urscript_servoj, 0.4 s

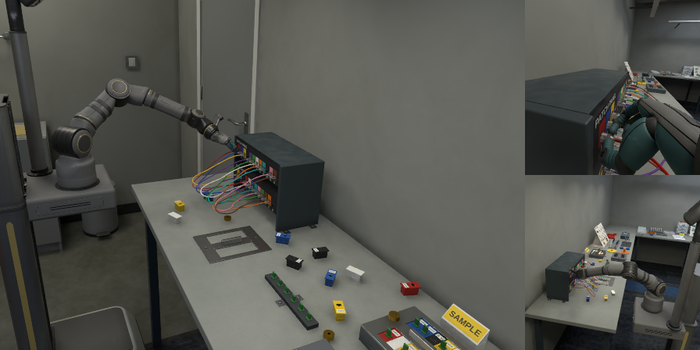R joints 138 -53 126 84 152 -34 -39, 648 -91 188, 67 -19 -72, -11 -98 16, 2, tips 14 27 91, 15 47 92, 6 37 53. Torso joints 587. Base. Camera -10 -1533 706, 44 82 -36, 89 -46 5
servoj([2.4137, -0.9312, 2.1921, 1.4659, 2.6515, -0.5884, -0.6796])
rq_move(248)
set_thumb([0.014, 0.027, 0.091])
set_index([0.015, 0.047, 0.092])
set_middle([0.006, 0.037, 0.053])
set_torso([0.587])
set_base([0.000, 0.000, 0.0000])

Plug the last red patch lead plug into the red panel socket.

servoj([2.3949, -0.9249, 2.1803, 1.4989, 2.6429, -0.5699, -0.6666])
rq_move(255)
set_thumb([0.018, 0.050, 0.076])
set_index([0.020, 0.026, 0.075])
set_middle([0.006, 0.038, 0.053])
